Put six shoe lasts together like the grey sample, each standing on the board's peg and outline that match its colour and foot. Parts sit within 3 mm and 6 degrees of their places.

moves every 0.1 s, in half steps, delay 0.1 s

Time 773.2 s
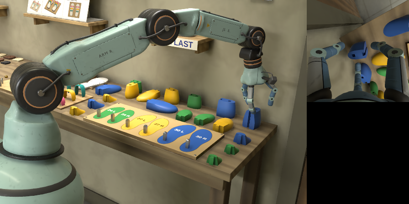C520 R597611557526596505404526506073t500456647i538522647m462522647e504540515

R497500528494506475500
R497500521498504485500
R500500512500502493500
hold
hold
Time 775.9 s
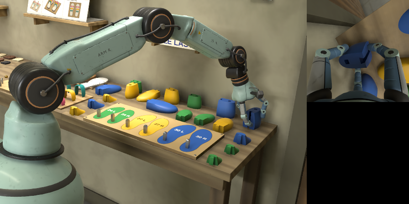C520 R597627562541591501409541509053t500466646i530516646m469518646e501539521

hold
hold
R500492500
R500482500
R498466499
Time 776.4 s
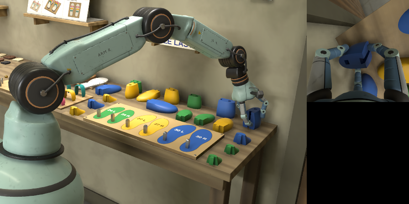C520 R597626562541591501409541509053t500467646i530517646m469518646e500539521

R497456498502504501500
R489458491506516506500
R478470482511528509500
R469480474514542511500
R461490467517552515500
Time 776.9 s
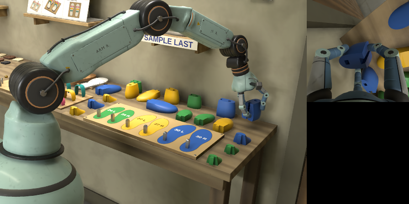C520 R594617560538592501410537521053t500467646i530517646m469518646e498533519

R460494466518556517500
R460494466516556516500
R460494466514556515500
R458496465511558516500
R458494465510558518500
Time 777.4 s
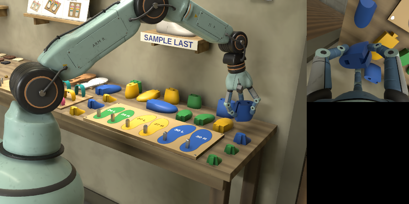C520 R583616551525597499429519568053t500467646i530517646m469518646e495524515

R460494466509558517500
R460494466507558516500
R458496465504560516500
R460494466502560515500
R460496466501558514500
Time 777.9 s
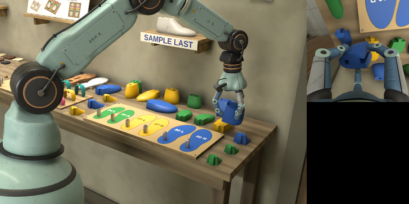C520 R571615542509600498476504597053t500467646i530517646m469518646e493518511

R459494464498558515500
R460496466498558515500
R460494466496560514500
R460494466493560515500
R460496466491558515500
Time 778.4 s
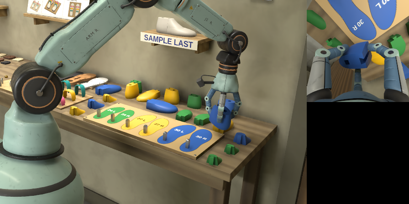C520 R559613532494600496531505595053t500467646i530517646m469518646e490513507

R460496466489558514500
R460496466489558514500
R460494466487558513500
R458494465485558514500i481492493m518488493
R458496465482558515500
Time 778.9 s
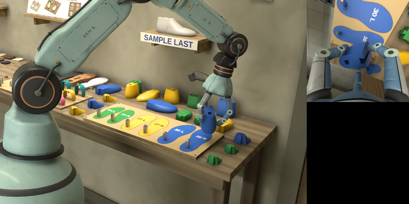C520 R546612522476597495578522558053t500467646i530517646m469518646e488509503

R461496465480556514500
R461498467481552512500
R466502475482544510500
R475508483484532507500
R486512489490518505500
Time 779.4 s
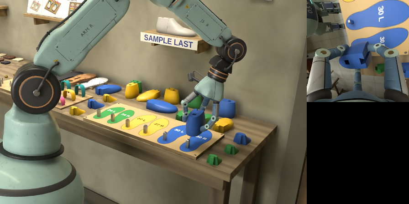C520 R535612514463593494592537511053t500467646i530517646m469518646e488507500

R495510492496510502500
R499506497
hold
R500500500
hold
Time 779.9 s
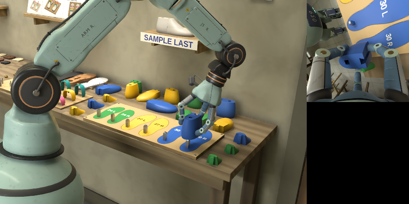C520 R534614512461592493592539504053t500467646i530517646m469518646e489508500

hold
R500502500502498501500
R497508501503496499500
R497514501501496498500
R497518501
R499520502500498500500
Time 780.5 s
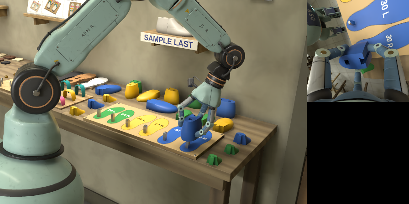C520 R533617512462592493592539506053t500467646i530517646m469518646e489509501

R500522500
R500524500
R500526500
R500520500
R500512500i482490493m519489493
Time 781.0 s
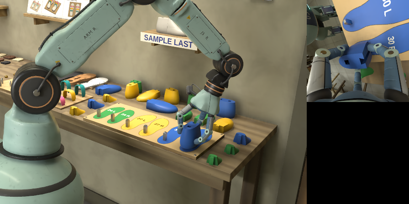C520 R533623512462592493592539507053t500467646i530517646m469518646e491511501

hold
hold
Rt500510497i486493495m514492495
Rt500503499i495498499m505497499
Rt500499500i501501500m499500500
Rt500497500i503502500m497501500
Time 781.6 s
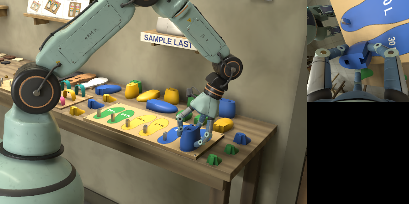C520 R533624513462592493592539507054t500466646i530517646m468518646e492512502

Rt500495500i504502500m496502500
Rt500494500i505503500m495503500
Ri503502500m498502500
hold
hold
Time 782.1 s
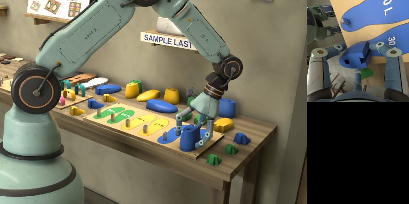C520 R533624512462592493592539507067t500459646i536520646m464521646e492512502

R500490500
R500478500
R500462500
R499448502
R494444510501496498500
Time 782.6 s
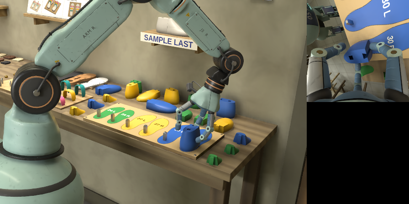C520 R533618512462592493592538507067t500459646i536520646m464521646e490510501

R487448522503492495500
R471462548507486492500
R460478571511478490500
R450488587510472487500
R444492593511468486500
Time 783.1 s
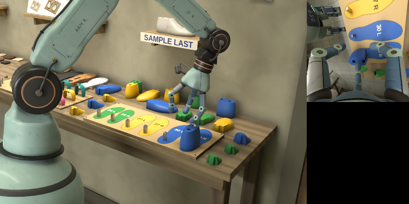C520 R527608525470595494593531522067t500459646i536520646m464521646e479501503

R442494596511468486500
R442494596509468485500
R442494596509468485500
R445494595509468485500
R445494595507466485500
